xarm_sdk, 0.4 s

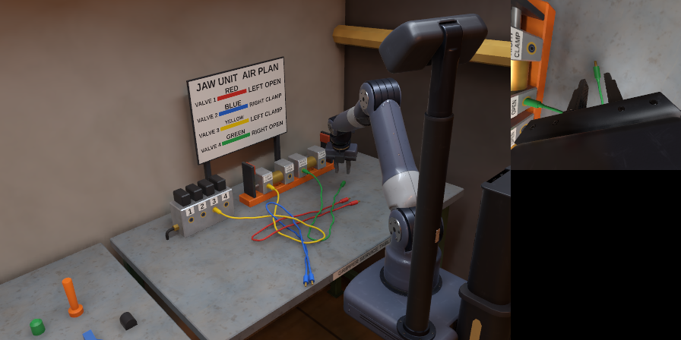R 563 -289 77, 17 -27 -95, -85 -53 0, 32. Base. Camera -505 933 868, 72 -54 -43, -63 -78 -7
arm.set_servo_cartesian([563.5, -288.8, 76.5, -180.0, -18.8, -58.1])
arm.set_gripper_position(245)
base.move(0.0, 0.0, 0.0)

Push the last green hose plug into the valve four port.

arm.set_servo_cartesian([548.1, -307.5, 64.6, -180.0, -18.7, -68.8])
base.move(0.0, 0.1, 0.0)
